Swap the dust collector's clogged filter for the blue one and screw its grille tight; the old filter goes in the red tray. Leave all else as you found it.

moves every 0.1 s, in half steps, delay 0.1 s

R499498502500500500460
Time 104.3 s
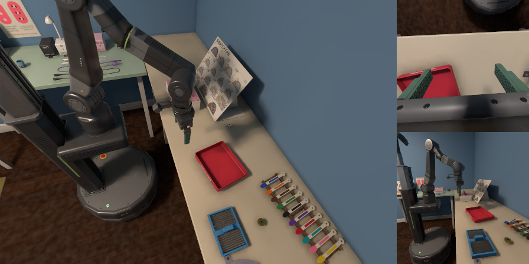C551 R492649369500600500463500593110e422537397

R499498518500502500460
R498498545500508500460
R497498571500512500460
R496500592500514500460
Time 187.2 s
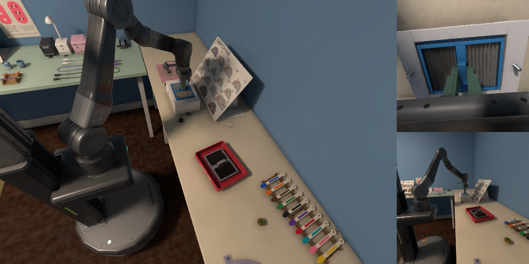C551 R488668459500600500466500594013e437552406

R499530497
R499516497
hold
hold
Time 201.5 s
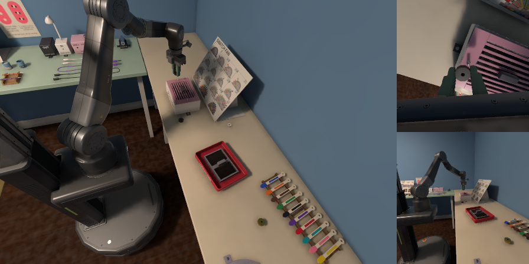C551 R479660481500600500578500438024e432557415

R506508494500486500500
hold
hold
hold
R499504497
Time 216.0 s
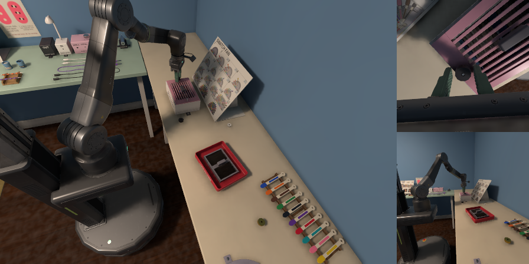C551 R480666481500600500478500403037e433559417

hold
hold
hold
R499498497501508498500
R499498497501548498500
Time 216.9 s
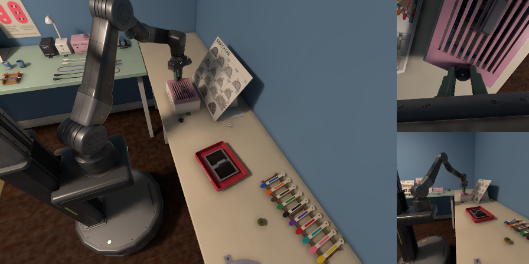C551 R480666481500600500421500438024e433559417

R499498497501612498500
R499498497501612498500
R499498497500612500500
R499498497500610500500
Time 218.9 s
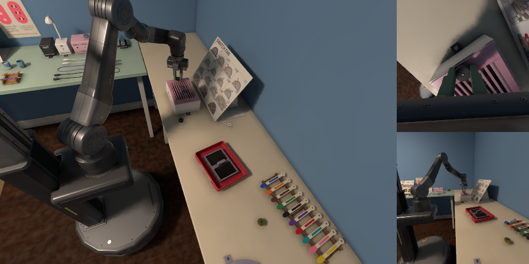C551 R480666481500600500597500477024e433559417

hold
R499498497500500500513
hold
hold
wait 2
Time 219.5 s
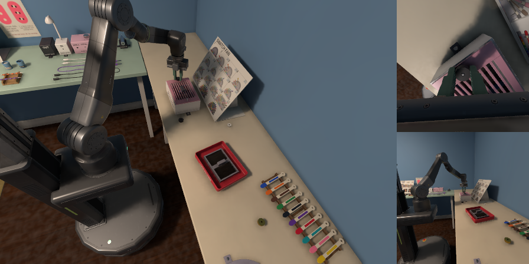C551 R480666481500600500597500477037e433559417

hold
R499498497500474500500
R499498497500428500500
R499498497500398500500
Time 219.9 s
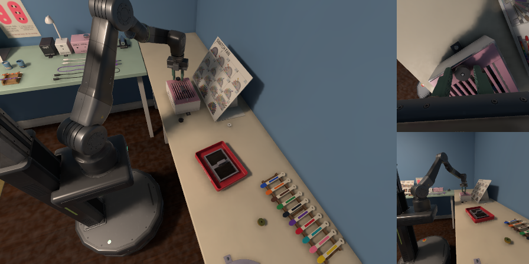C551 R480666481500600500600500493037e433559417

R498498499500390500500
R498496499500388500500
R499496497500388500500
R499498497500390500500
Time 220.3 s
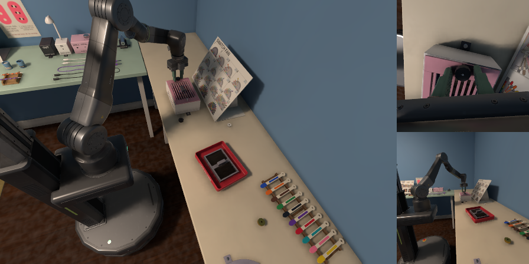C551 R480666481500600500564500577037e433559417

R499498497500390500500
R499498497500388500500
R499498497500388500500
R499498497500388500500
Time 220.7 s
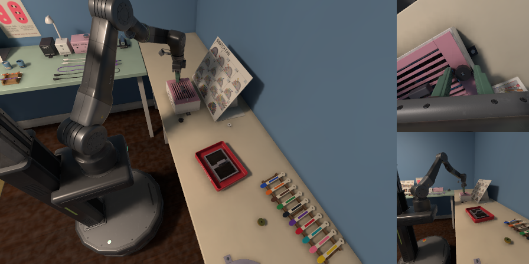C551 R480666481500600500484500599037e433559417

R499498497500388500500
R499498497500388500500
R498498499500390500500
R498498499500390500500
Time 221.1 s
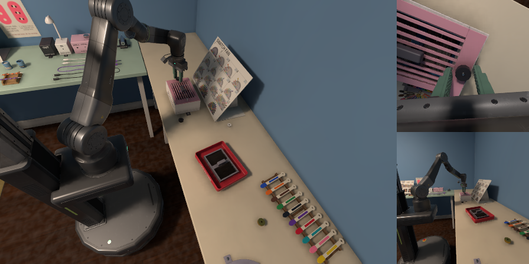C551 R480666481500600500421500561037e433559417

R499498497500388500500
R499498497500388500500
R499498497500388500500
R499498497500388500500
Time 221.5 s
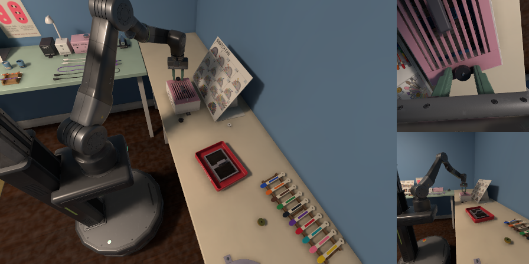C551 R480666481500600500402500480037e433559417

R499498497500390500500
R499498497501390498500
R499498497501388498500
R498498499500414500500
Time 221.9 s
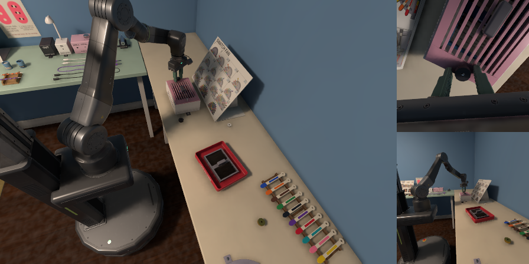C551 R480666481500600500460500408037e433559417

R498498499500460500500
R499498497500490500500
hold
hold
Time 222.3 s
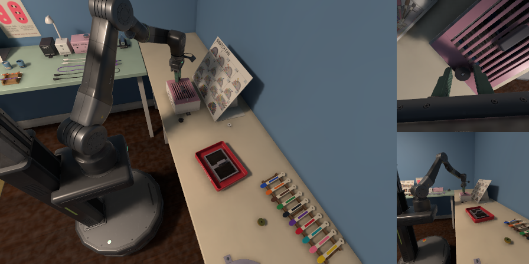C551 R480666481500600500477500403037e433559417

R499498497500500500463
hold
hold
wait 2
R499498497
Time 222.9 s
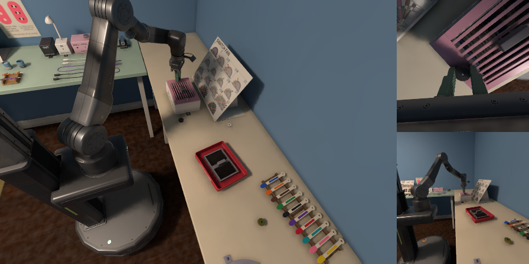C551 R480666481500600500477500403024e433559417

R499498497500526500500
R499498497500572500500
R499498497500604500500
R499498497500612500500
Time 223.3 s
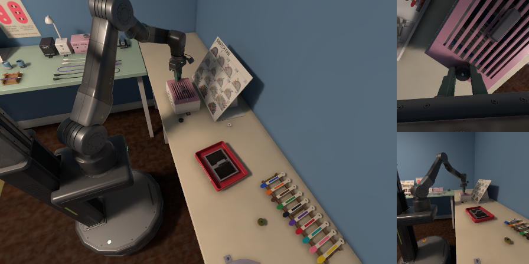C551 R480666481500600500435500424024e433559417

R499498497500612500500
R499500497500612500500
R499500497500612500500
R499500497500614500500
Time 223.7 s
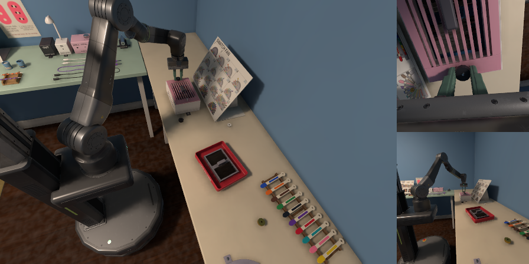C551 R480666481500600500400500499024e434559417

R499500497500614500500
R499500497500612500500
R499500497500612500500
R501500498500612500500
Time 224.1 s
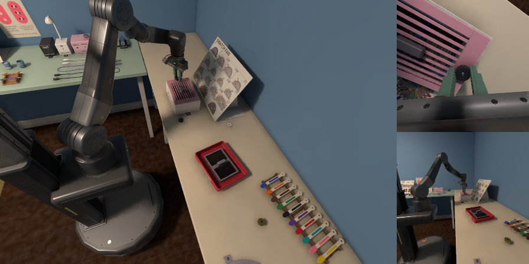C551 R480666481500600500435500576024e433559417

R501500498500614500500
R501500498500614500500
R501500498500612500500
R499500497500612500500
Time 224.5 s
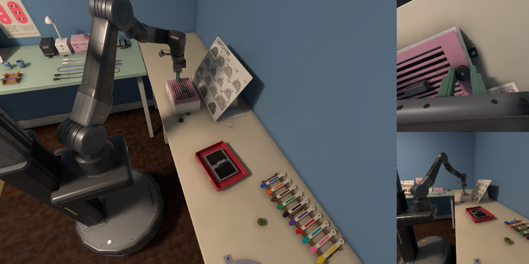C551 R480666481500600500505500600024e433559417

R499500497500612500500
R499500497500614500500
R499500497500614500500
R499500497500614500500
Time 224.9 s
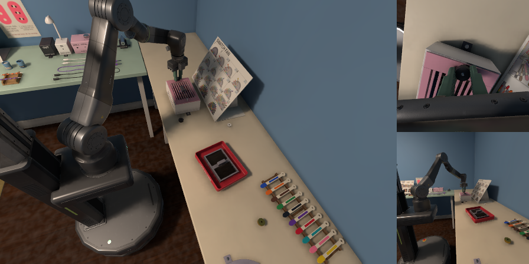C551 R480666481500600500585500553024e433559417

R499500497500590500500
R499500497500546500500
hold
hold
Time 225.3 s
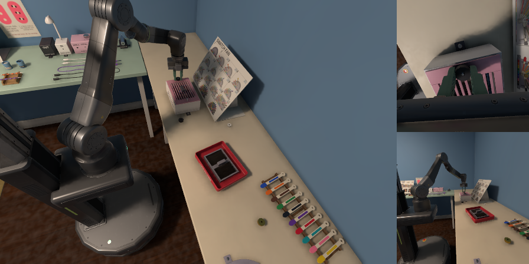C551 R480666481500600500598500518024e434559417

R499500497500506500518
hold
hold
hold
hold
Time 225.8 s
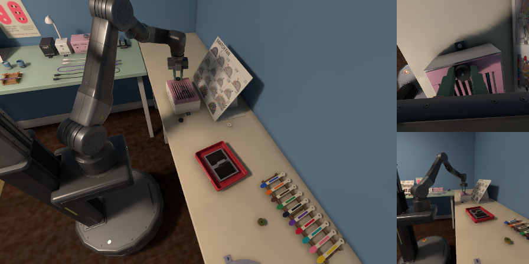C551 R480667481500600500599500516042e434559417

hold
R499494497501498498500
R499474493501486498500
R501454482500468500500
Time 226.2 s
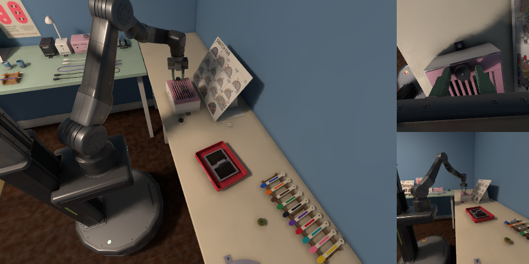C551 R480666480500600500598500517042e433559417

R506460457500434500500
R509478431500404500500
R508492420500392500500
R509498418500390500500
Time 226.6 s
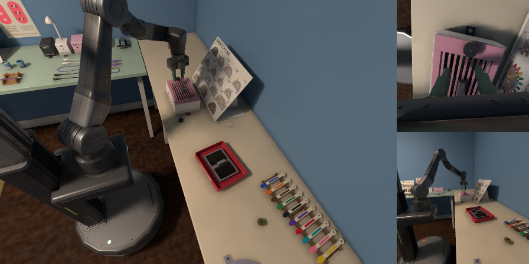C551 R482659467500600501566499575042e432551406

R509502418497390501500
R511502419498390499500
R511502419500388500500
R510502416500388500500
